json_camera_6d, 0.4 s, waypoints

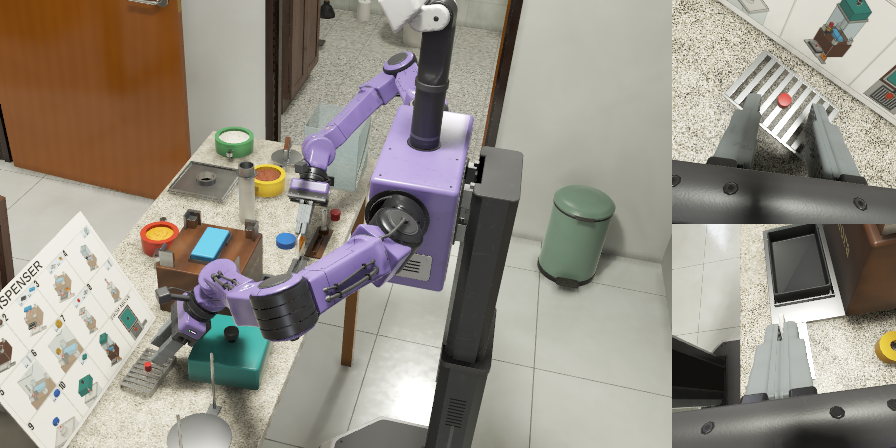R -84 15 1878, -19 95 -25, -98 -16 15, 2. L -361 257 1578, -66 68 31, -20 -56 80, 40. Base. Camera 1206, 5 -82 -57
{"right": {"position": [-0.084, 0.015, 1.878], "rotation": [-0.104, -0.269, -0.958, -0.976, -0.157, 0.150], "gripper": 0.002}, "left": {"position": [-0.361, 0.257, 1.578], "rotation": [-0.721, -0.468, -0.511, -0.201, -0.564, 0.801], "gripper": 0.040}, "base": [0.000, 0.000, 0.000]}

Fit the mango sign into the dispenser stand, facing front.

{"right": {"position": [-0.093, 0.036, 1.866], "rotation": [-0.103, -0.274, -0.956, -0.975, -0.164, 0.151], "gripper": 0.000}, "left": {"position": [-0.360, 0.256, 1.578], "rotation": [-0.720, -0.469, -0.511, -0.201, -0.565, 0.801], "gripper": 0.040}, "base": [0.000, 0.000, 0.000]}
